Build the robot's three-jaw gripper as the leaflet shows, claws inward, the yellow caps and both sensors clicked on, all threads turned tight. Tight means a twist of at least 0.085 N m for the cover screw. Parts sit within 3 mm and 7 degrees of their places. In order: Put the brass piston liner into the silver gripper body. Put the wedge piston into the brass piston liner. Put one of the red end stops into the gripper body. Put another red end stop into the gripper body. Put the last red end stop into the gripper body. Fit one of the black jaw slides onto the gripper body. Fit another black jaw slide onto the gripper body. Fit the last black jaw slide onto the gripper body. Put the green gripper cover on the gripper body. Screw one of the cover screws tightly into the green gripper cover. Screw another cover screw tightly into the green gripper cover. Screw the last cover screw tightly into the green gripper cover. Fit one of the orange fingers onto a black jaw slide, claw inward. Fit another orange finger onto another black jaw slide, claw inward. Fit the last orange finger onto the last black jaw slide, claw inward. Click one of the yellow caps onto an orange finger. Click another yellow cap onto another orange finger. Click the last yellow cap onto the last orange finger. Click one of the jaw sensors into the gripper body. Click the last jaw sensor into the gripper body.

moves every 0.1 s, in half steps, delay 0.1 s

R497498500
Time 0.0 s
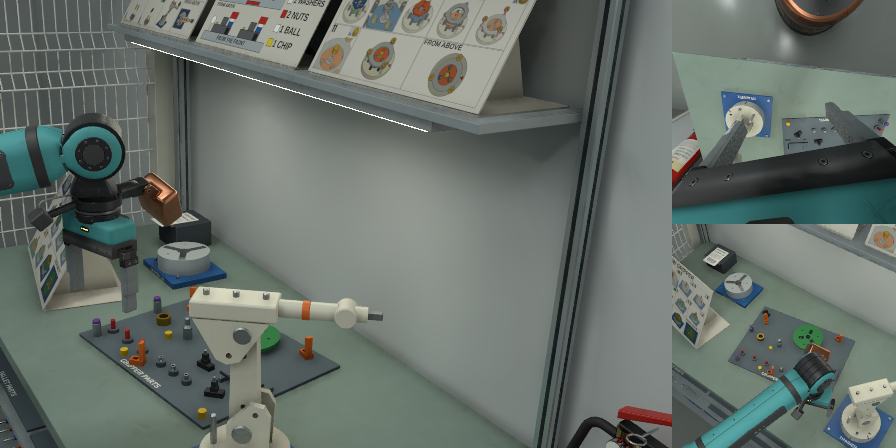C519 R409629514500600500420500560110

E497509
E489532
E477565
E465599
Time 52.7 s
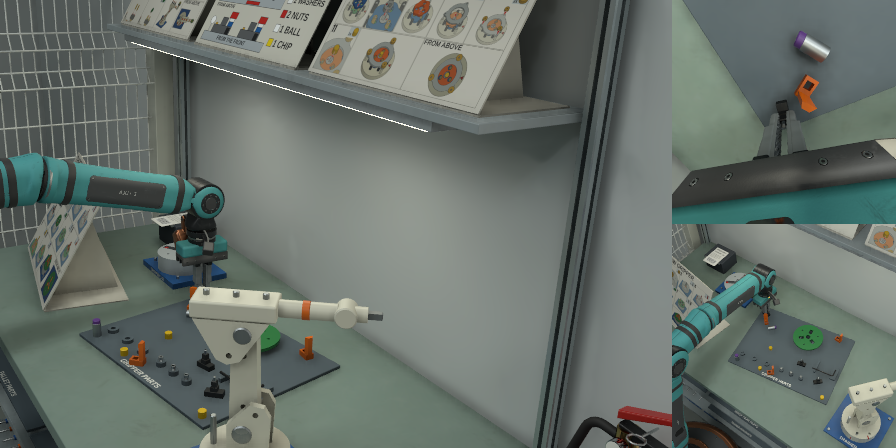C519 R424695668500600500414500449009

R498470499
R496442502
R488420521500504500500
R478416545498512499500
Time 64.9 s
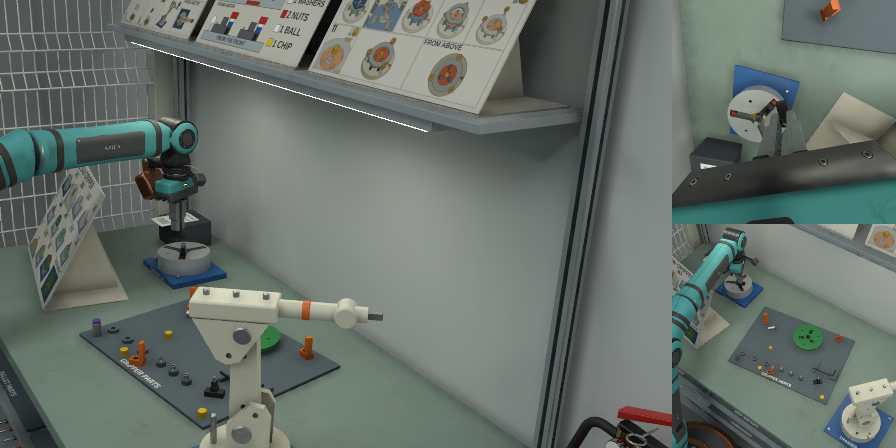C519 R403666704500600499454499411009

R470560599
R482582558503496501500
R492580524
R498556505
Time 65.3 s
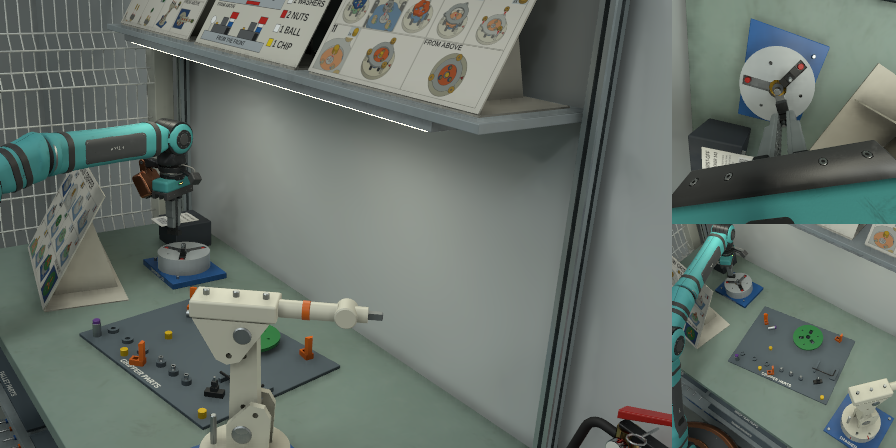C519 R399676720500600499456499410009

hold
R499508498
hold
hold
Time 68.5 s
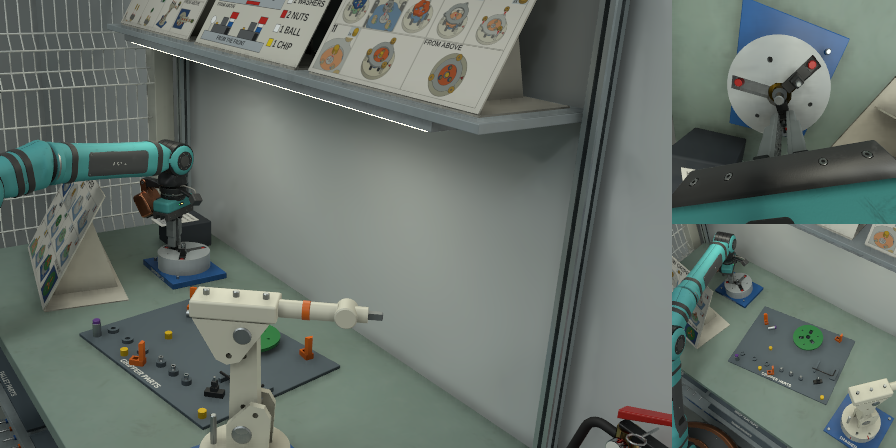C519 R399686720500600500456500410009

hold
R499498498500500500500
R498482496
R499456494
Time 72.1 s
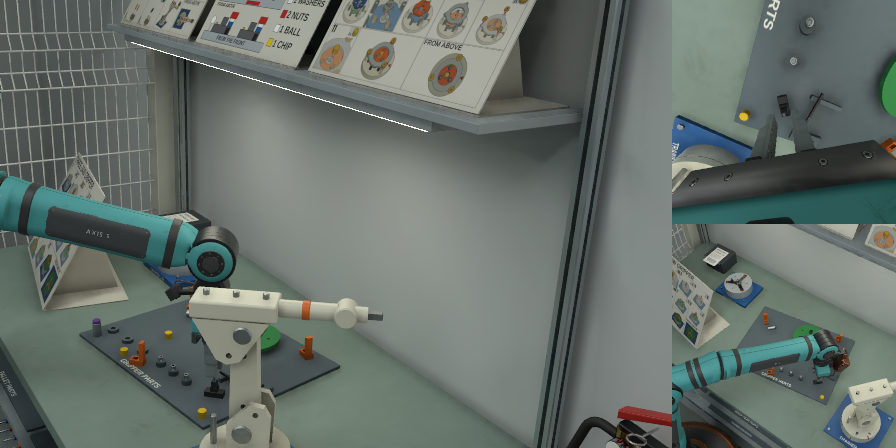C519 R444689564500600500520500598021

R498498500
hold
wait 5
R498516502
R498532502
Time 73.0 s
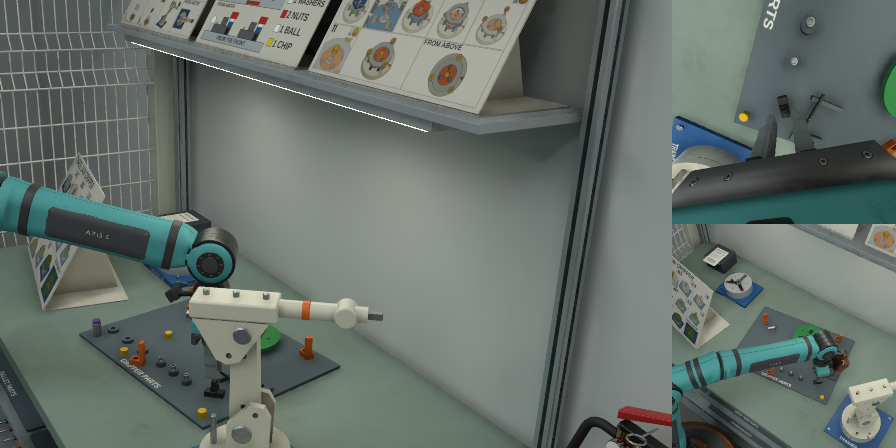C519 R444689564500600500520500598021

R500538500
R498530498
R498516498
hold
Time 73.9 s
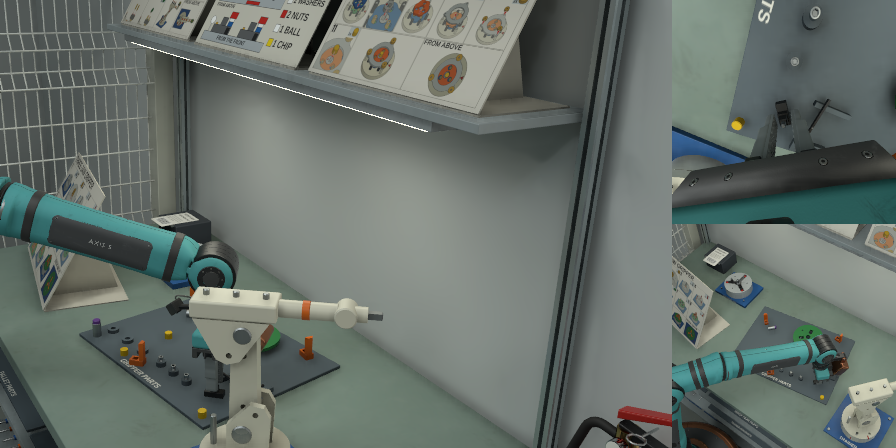C519 R444695564500600500520500598011

hold
hold
R496482499
R498454498
R496420509
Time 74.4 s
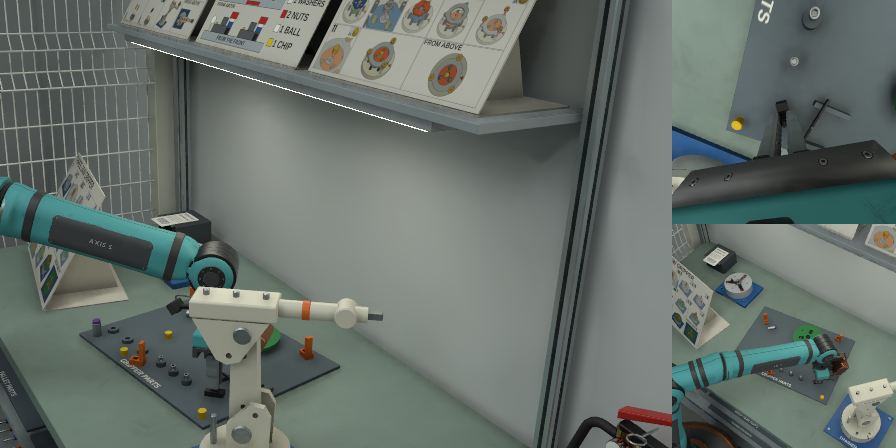C519 R444694564500600500520500598009

R491396526500498500500
R484398560500494500500
R477424597500490500500
R472454628500486500500
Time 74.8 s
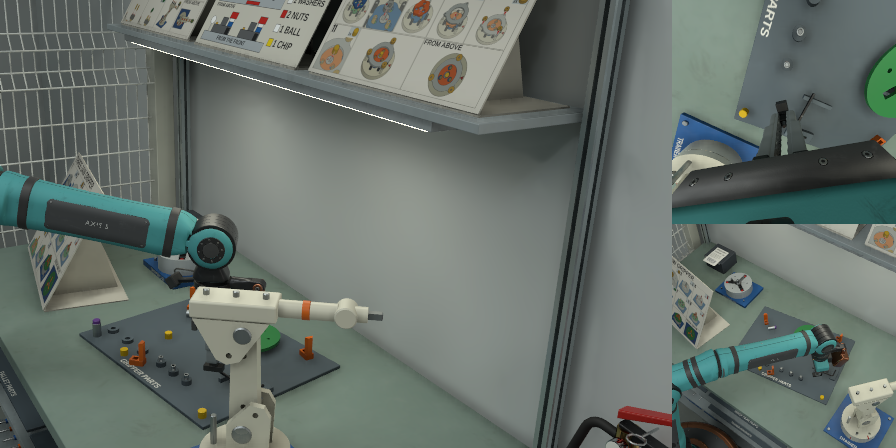C519 R443679570500600499518501598009

R469476646500484500500
R467486651502482500500
R466492654502480500500
R464494653502478502500
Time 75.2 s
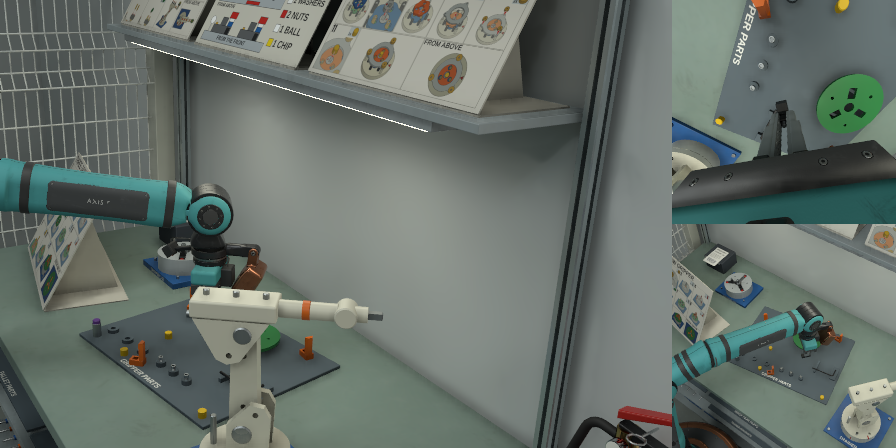C519 R438675594500600499509501600009

R463494653502476502500
R464492654502474500500
R465492654502474500500
R465492655502474500500
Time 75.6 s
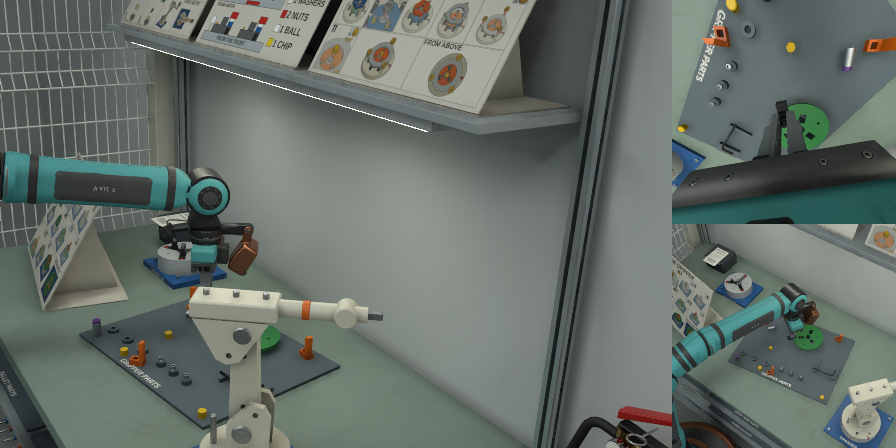C519 R433674619500600499495501600009

R465494654502474500500
R465494655502472500500
R466494655502472500500
R465494654502472500500
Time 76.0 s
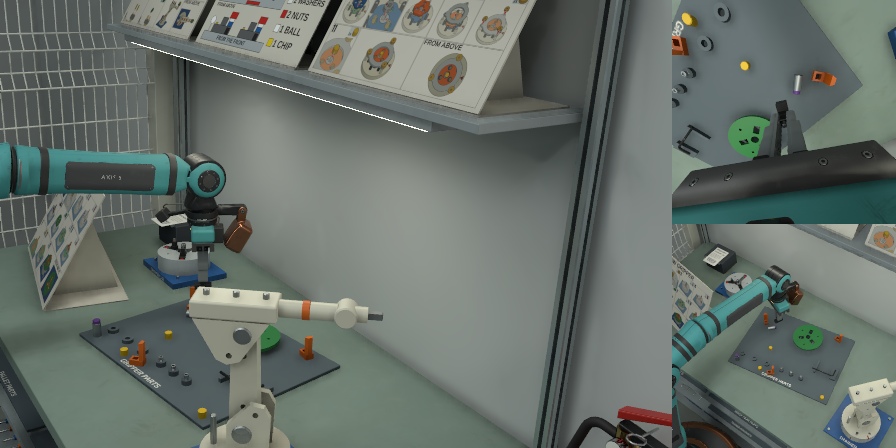C519 R427673644500600499480501598009

R467494654502474500500
R465492654502474501500
R466492655502474501500
R464494655502476501500
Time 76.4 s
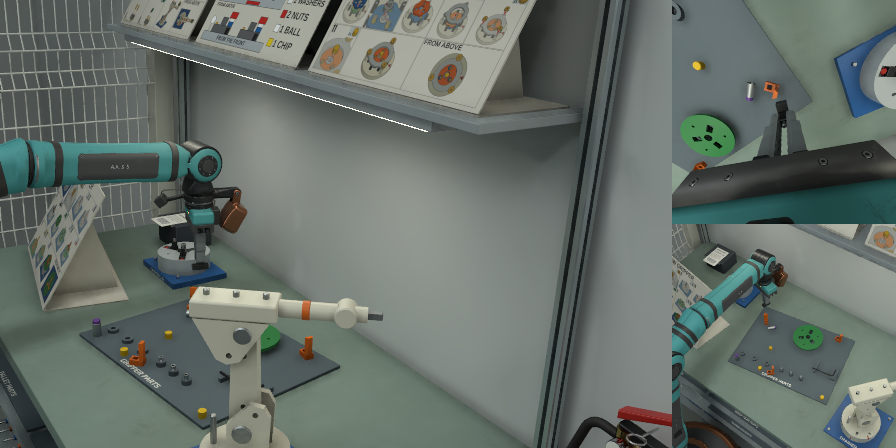C519 R422672670500600499465501594009

R464494656502476501500
R465494655500478500500
R466494655500480500500
R467500650500482500500
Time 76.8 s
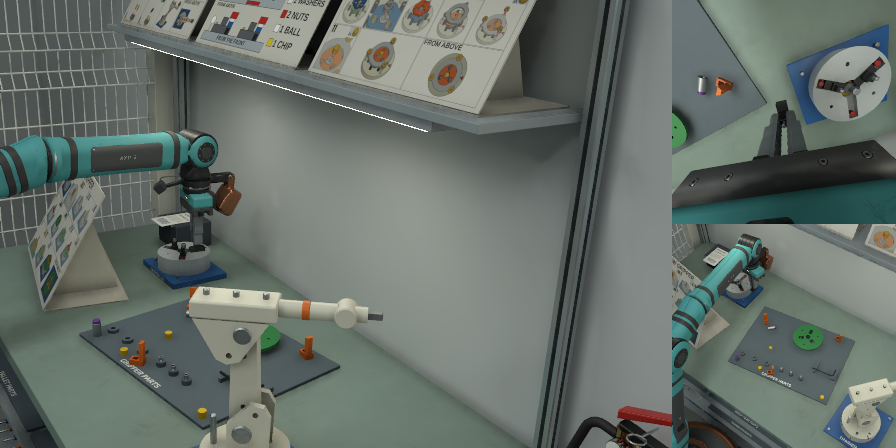C519 R417671696500600499453501588009

R469510643502484501500
R474528615502488501500
R483552577502492501500
R489558538
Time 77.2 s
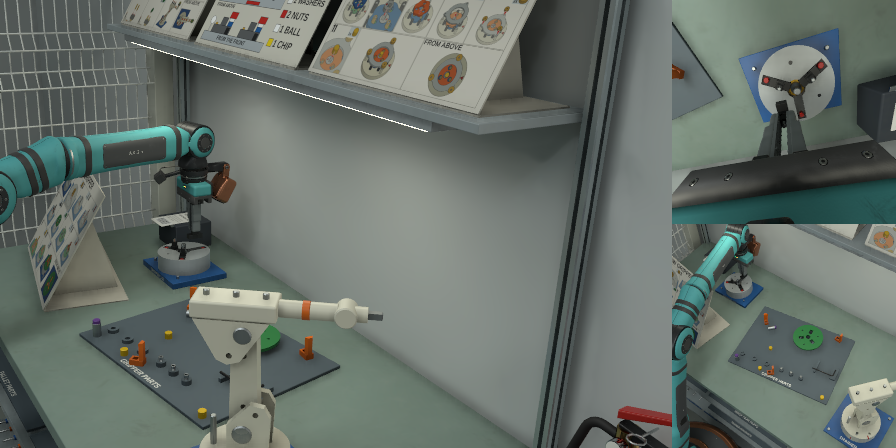C519 R412674718500600499445501584009

R496544514
R498520503
hold
hold
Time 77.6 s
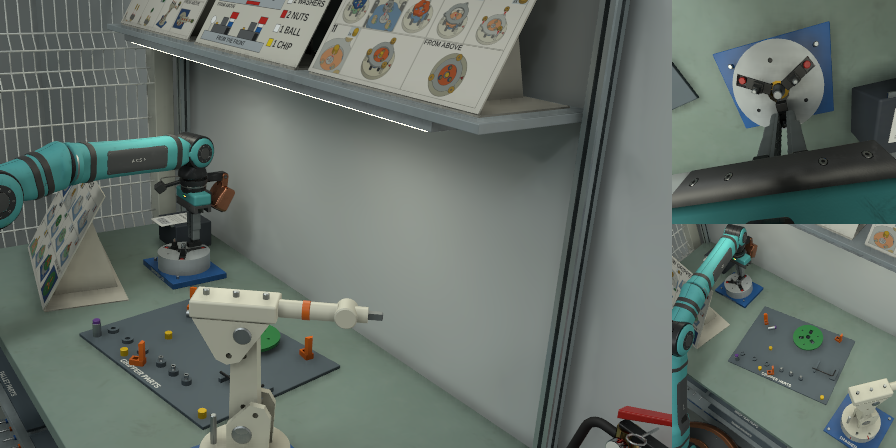C519 R411681721500600500444500583009

hold
R498498499
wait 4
R499498497
hold
hold
hold
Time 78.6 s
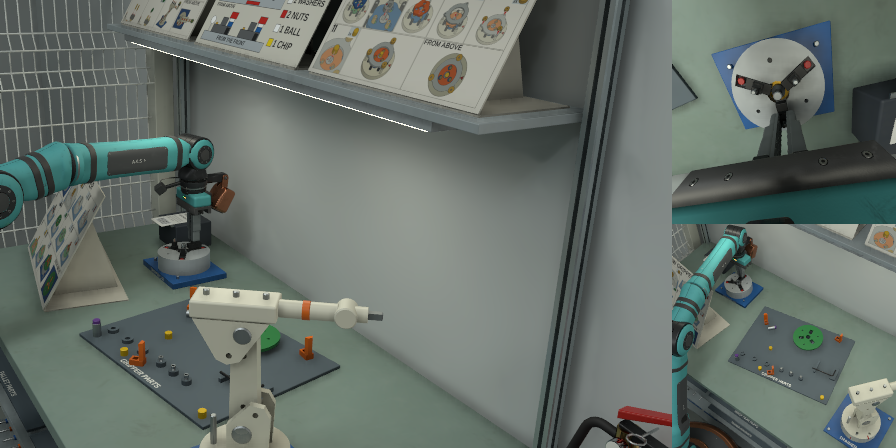C519 R411682721500600500444500583009

R499500497503500499500
R499502497
R499506497
R499506497
hold
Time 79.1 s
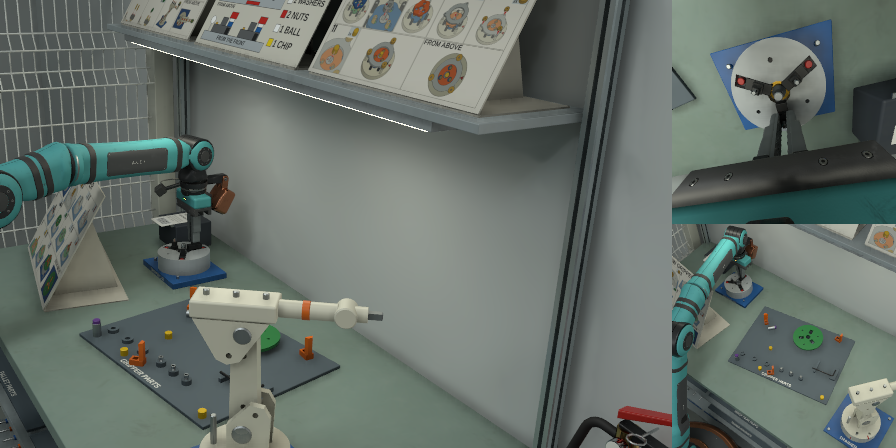C519 R411683721500600501444499583009

hold
hold
R498504499
R498510499
R497512498
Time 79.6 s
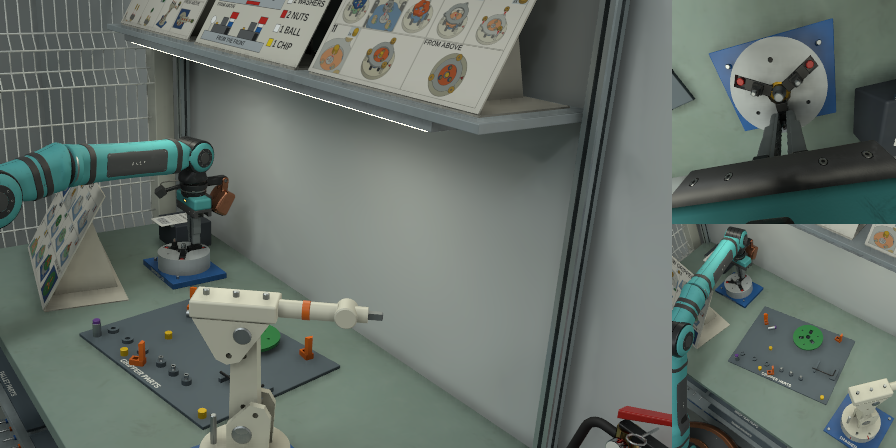C519 R412684721500600501444499583009

R497510498
hold
R497500498
hold
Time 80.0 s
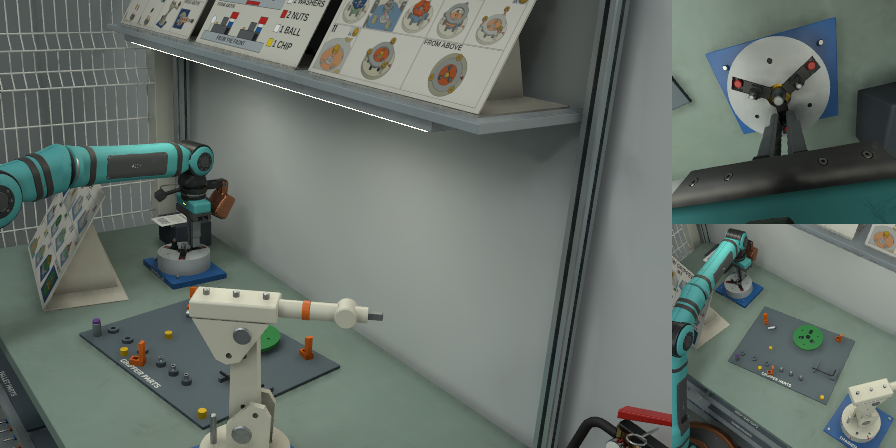C519 R411686721500600501444499583009

R498498499
hold
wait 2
R498498499500500500524
hold
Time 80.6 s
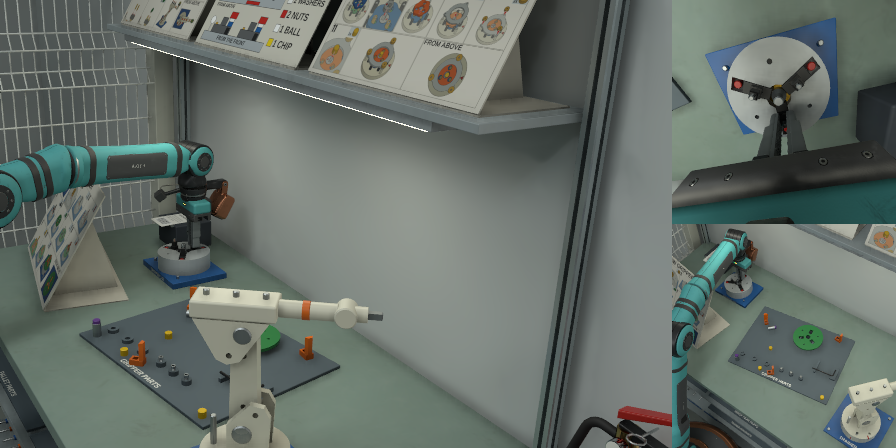C519 R411686721500600501444499583021

hold
hold
R499492497
R501470496
R503444488
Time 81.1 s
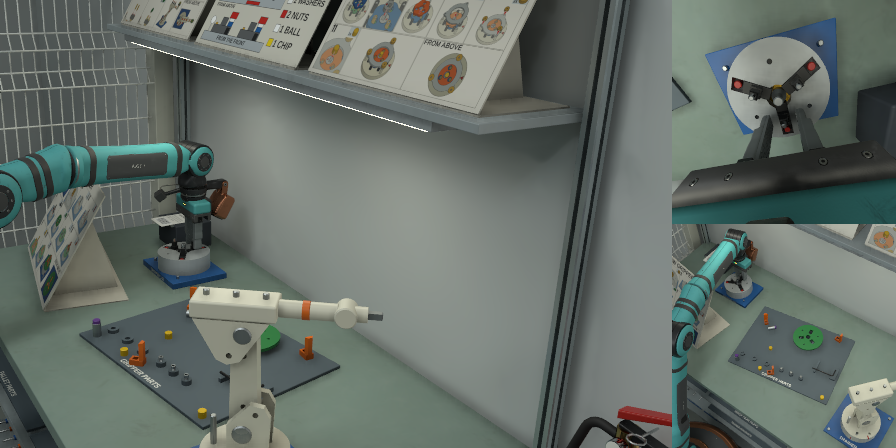C519 R411685721500600501444499583033

R513434458502502497500
R528442422502504494500
R544462387502506489500
R554482368503508488500
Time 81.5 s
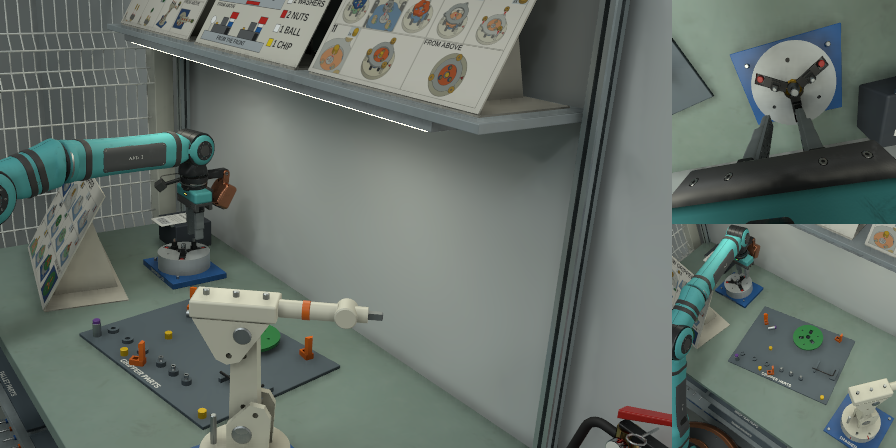C519 R415676711502600502446500584033

R557494356503512485500
R559498353504514482500
R560500351505514480500
R560500352506514478500
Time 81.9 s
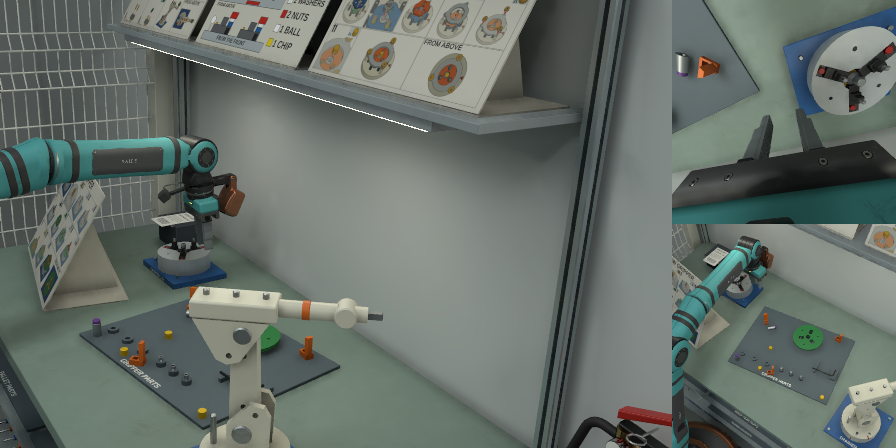C519 R425675687511599504452502588033

R561500351505514478500
R561498353507516479500
R560498351507516477500
R560498352508516477500
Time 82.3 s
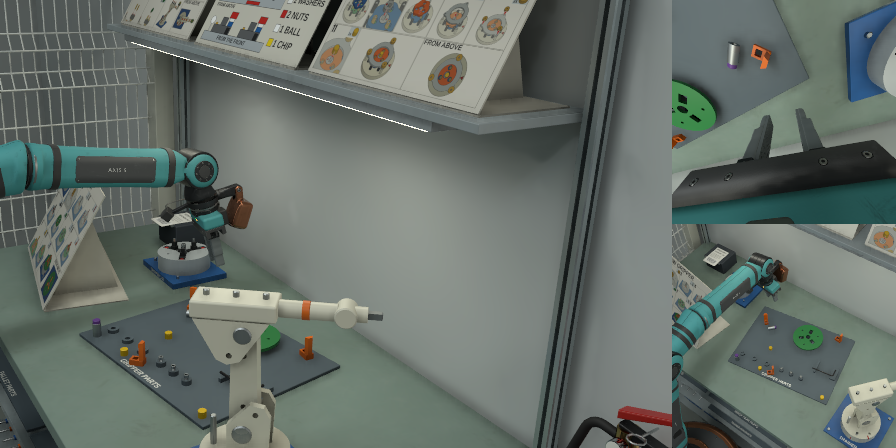C519 R436676663523597507460504592033

R560498352508516477500
R560498354509516478500
R560500354508514479500
R559498351509514480500
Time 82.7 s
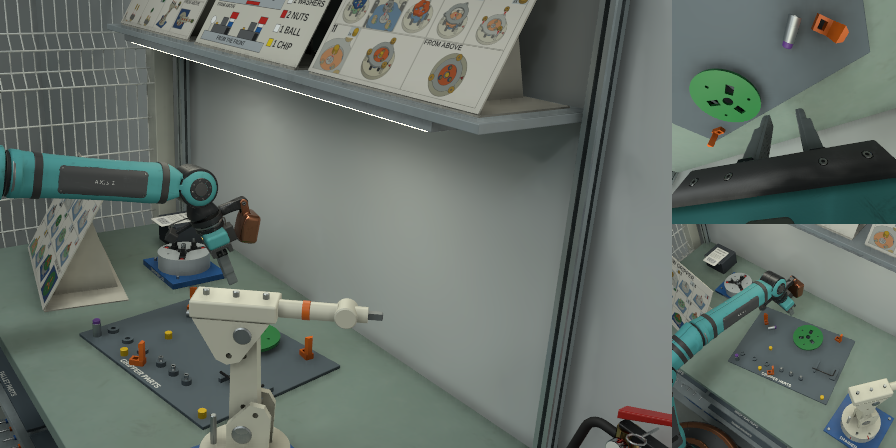C519 R446676638536593509469503595033

R560500351508512482500
R558502355508512481500
R551522367506510485500
R543546387506508487500
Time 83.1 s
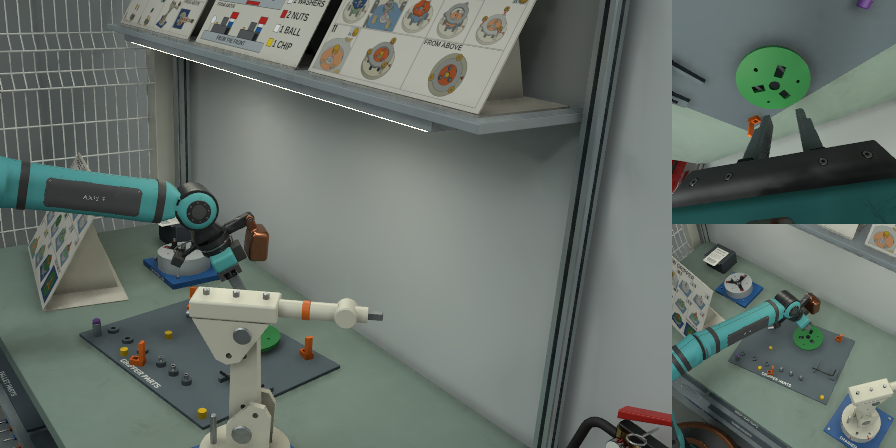C519 R456677614545589511475500597033

R530572423502506492500
R516584459501504494500
R506566485
hold
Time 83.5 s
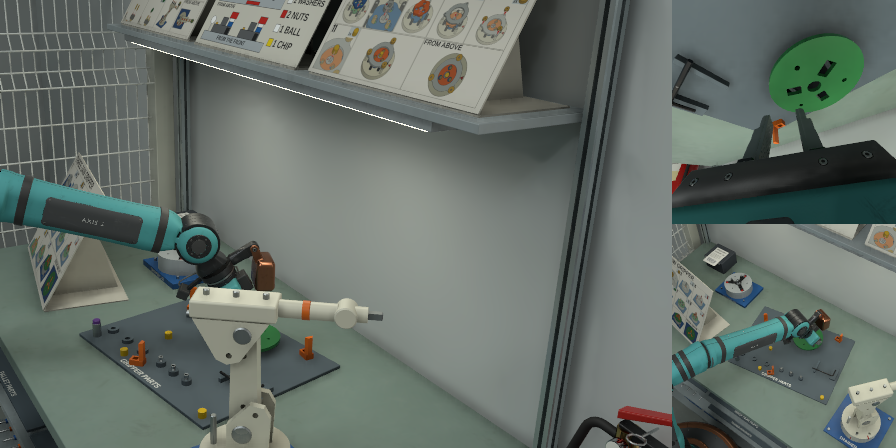C519 R460689605548587511478500597033

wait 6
R498498502
hold
hold
hold
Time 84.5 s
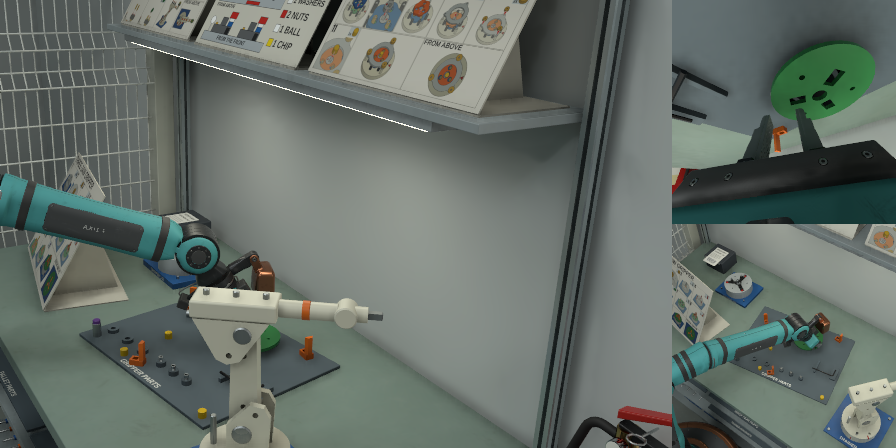C519 R460691605549587511478500597033

R498500500
R498504500
R498514500
R498522500
R498524500
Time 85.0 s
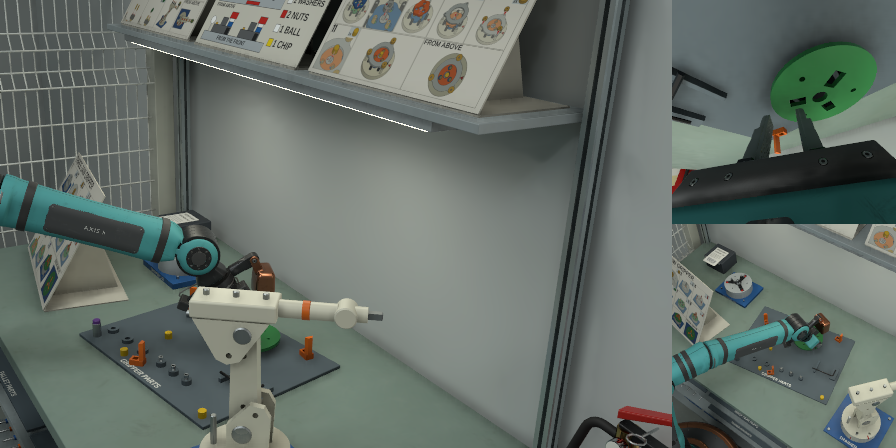C519 R460693605549587511478500597033

R498520500
R496512499
hold
hold
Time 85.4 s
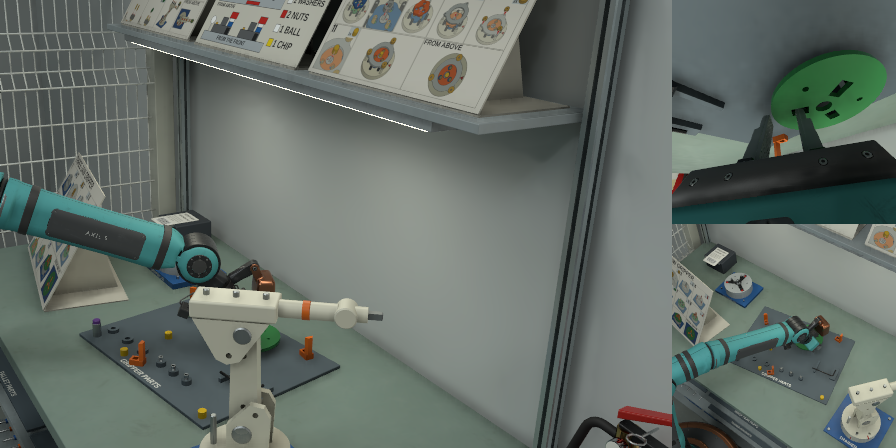C519 R460696605549587511478500597033

hold
R498496500500500500467
hold
hold
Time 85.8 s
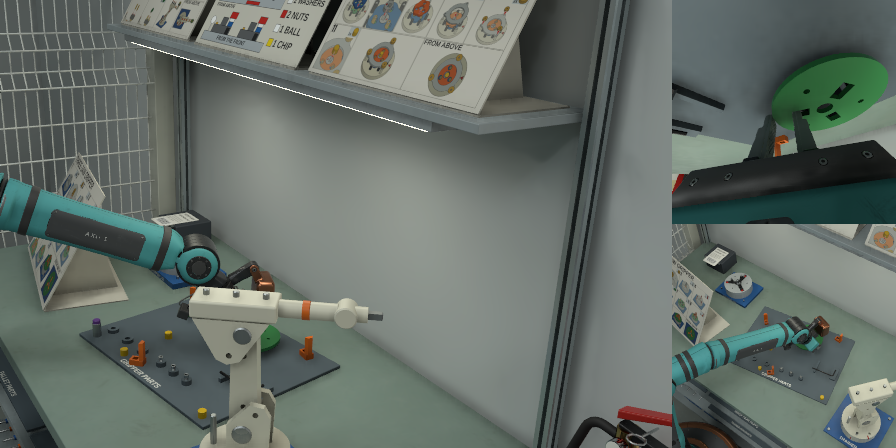C519 R460697605549587511478500597024

hold
R498492502
R498472502
R497448503
R492424517500496500500
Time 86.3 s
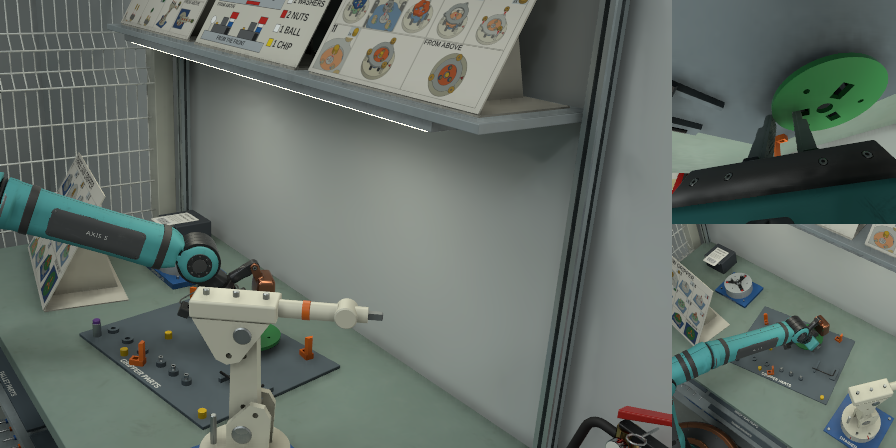C519 R460694605548587511478500597024

R485414538500490500500
R476426566500480500500
R470448589502470499500
R462472606502462499500
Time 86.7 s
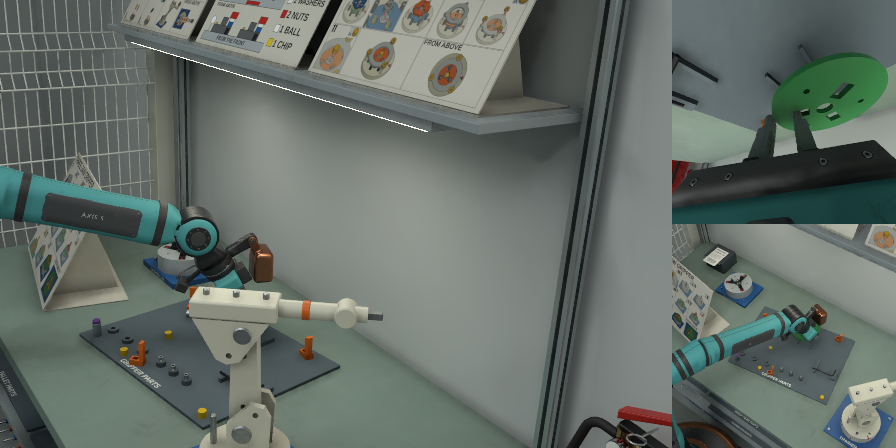C519 R457682614547587515469501595024

R461482611503458499500
R459488615502454501500
R458490615502450501500
R457490616502446501500
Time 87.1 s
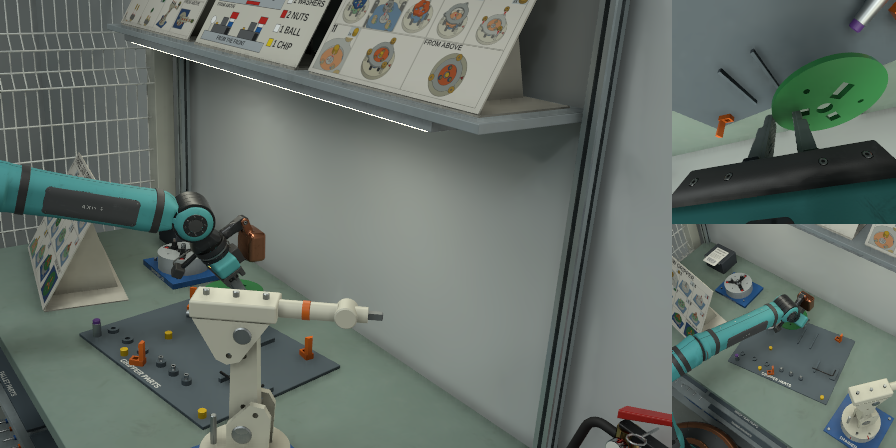C519 R451680633542587526446501584024

R456490617502442501500
R457490616503440500500
R457492614503438500500
R457490615503438500500
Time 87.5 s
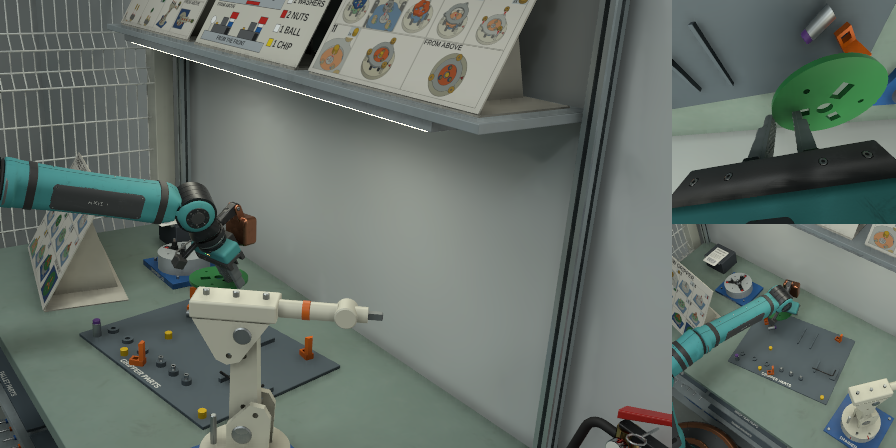C519 R444679652531587538421501562024

R455490614501436502500
R455490615501436502500
R453492613503436501500
R454492612503436501500
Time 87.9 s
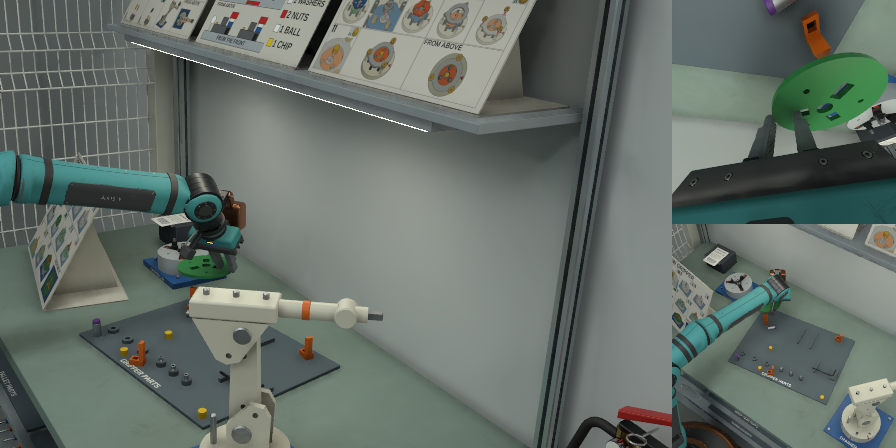C519 R437678671516587547405501530024

R453490611503436501500
R454490610502438502500
R455490610502440502500
R455492609502442502500
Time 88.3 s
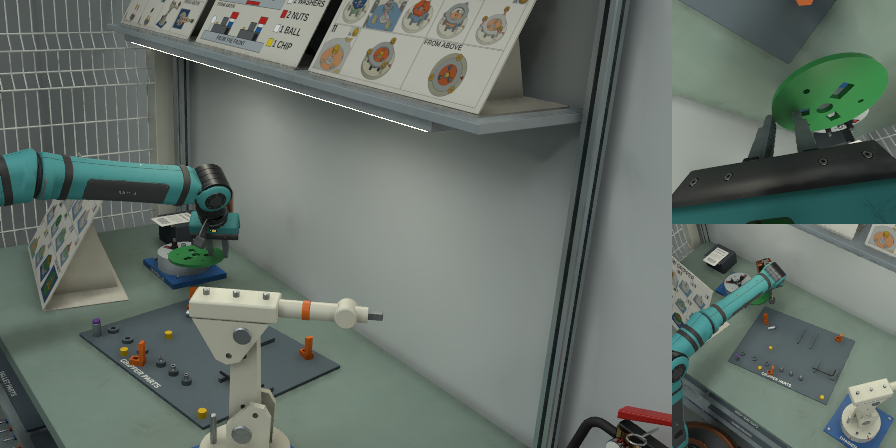C519 R430677689498587550400501495024

R456492610500444502500
R457492609500448502500
R455490609502452502500
R457492608501456502500
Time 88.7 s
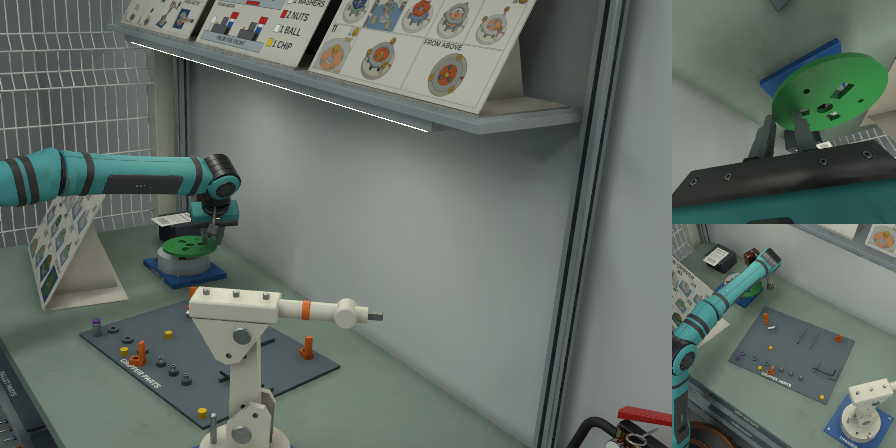C519 R423676707483587546406500465024

R459494604502460501500
R463502591502468501500
R468510574502476501500
R480510546
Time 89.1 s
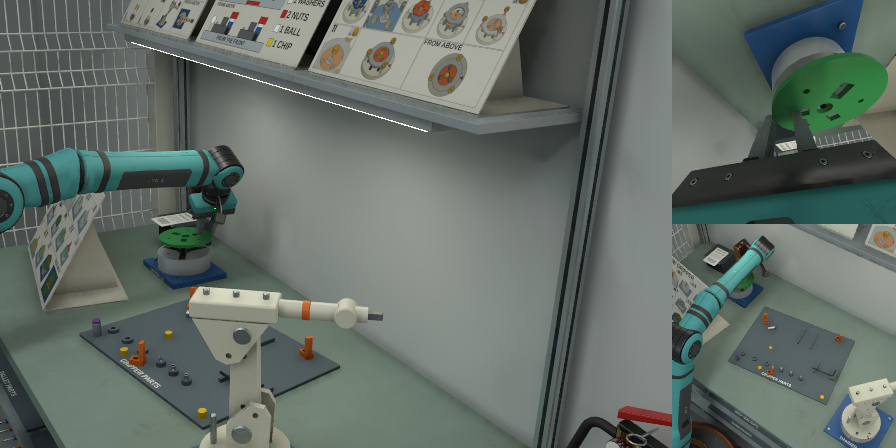C519 R417677723474587542415501447024

R488510523
R496502507500498500500
hold
hold
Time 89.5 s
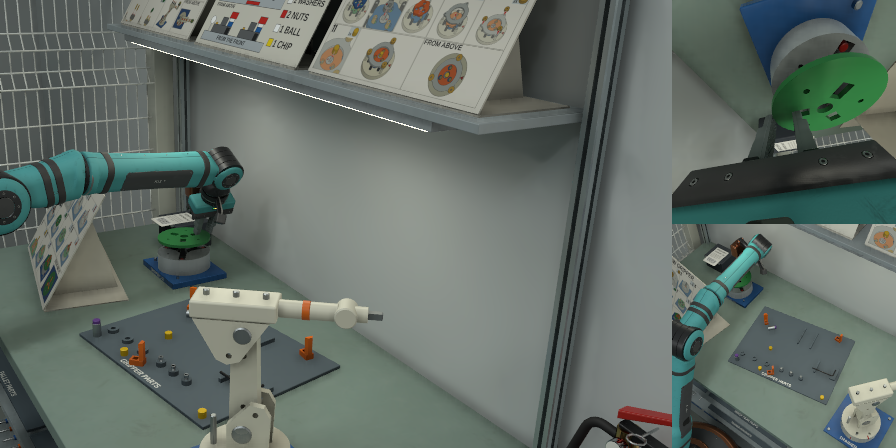C519 R416678726473587542417501444024

R498504499499498502500
R499510497
R499514497
R499516497
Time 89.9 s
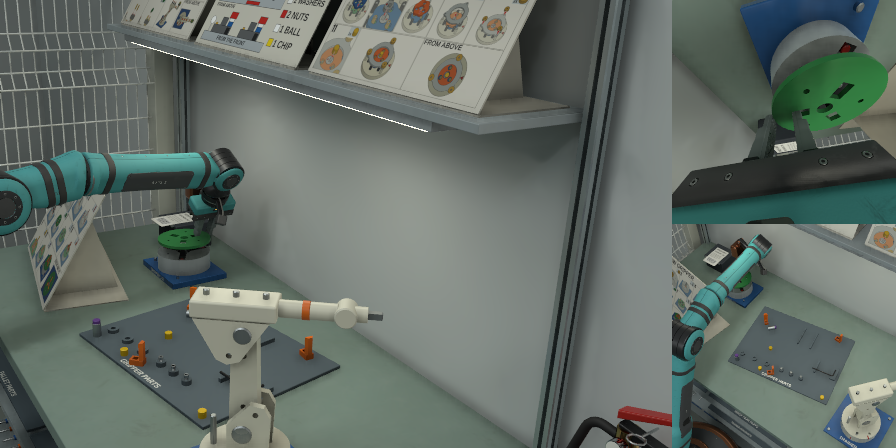C519 R416680726472587541417500444024

R498516499
R498516499
hold
R498504499
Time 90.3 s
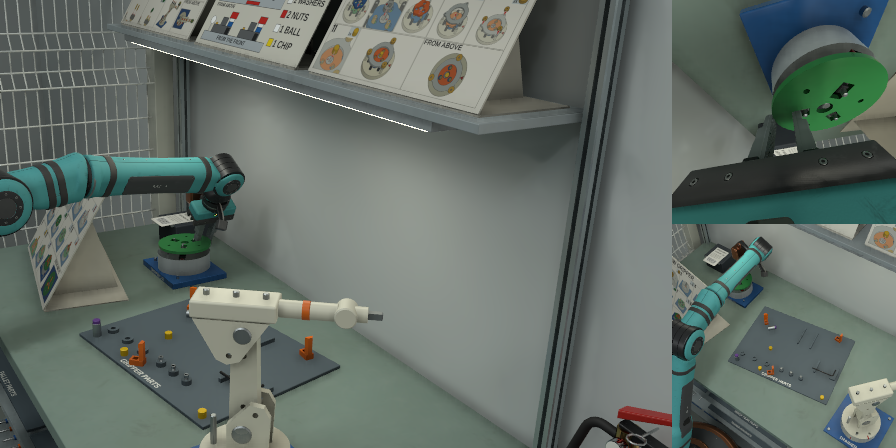C519 R416683726472587541417500444024

hold
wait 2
R496498499
R494498498
R494500498
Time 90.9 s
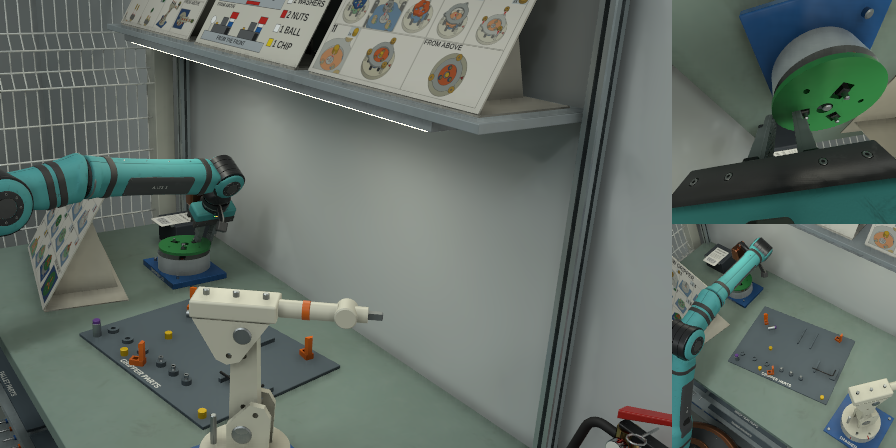C519 R416684726472587541417500444024

R497500498
R497502498
R498504499
hold
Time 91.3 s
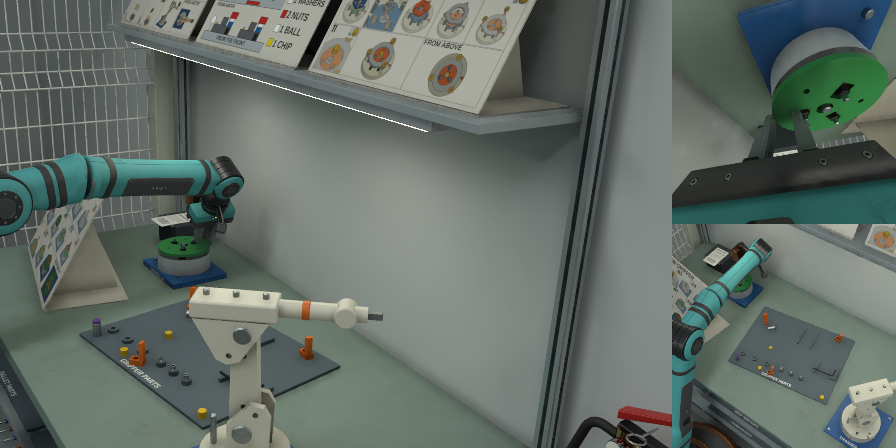C519 R416685726472587541417500444024

hold
hold
R498498499500500500510
R500498500500500500504
R498498499
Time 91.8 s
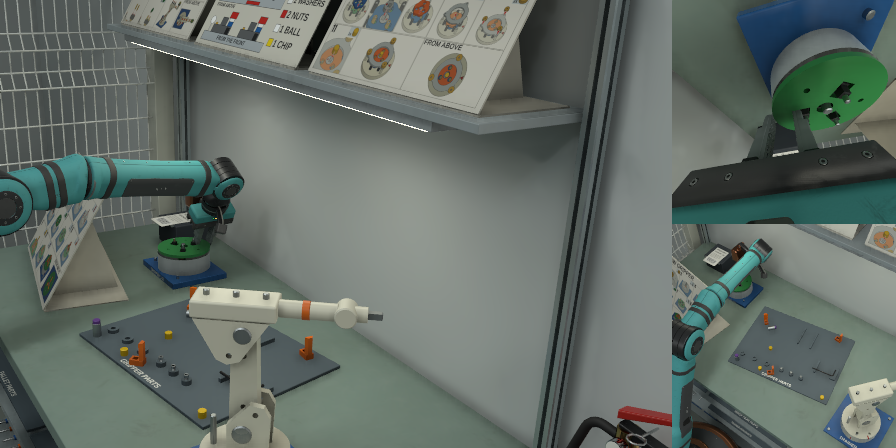C519 R417685726472587542417500444033

R497494501
R499484502
R499476502
R498466499
